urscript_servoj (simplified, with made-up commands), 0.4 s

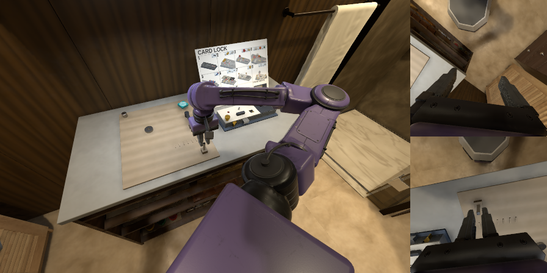R joints 63 103 122 137 -46 -110 103, 328 -361 80, -1 0 -100, 51 86 0, 18. L joints 148 49 57 114 93 109 -161, 408 190 228, 0 0 -100, 0 100 0, 94. Torso joints 696. Base. Head -53 49. Camera 97 -62 548, 39 -52 -76, -80 -60 0
right: servoj([1.1082, 1.7909, 2.1361, 2.3943, -0.7946, -1.9263, 1.7956])
right: rq_move(207)
left: servoj([2.5917, 0.8542, 0.9878, 1.9979, 1.6186, 1.9023, -2.8053])
left: rq_move(0)
set_torso([0.696])
set_base([0.000, 0.000, 0.0000])
set_head([-0.9235, 0.8619])

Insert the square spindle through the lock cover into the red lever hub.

right: servoj([1.0898, 1.7922, 2.0814, 2.4021, -0.8826, -1.8517, 1.7604])
left: servoj([2.5900, 0.8551, 0.9873, 1.9999, 1.6179, 1.8996, -2.8031])
set_base([0.000, 0.000, 0.0004])
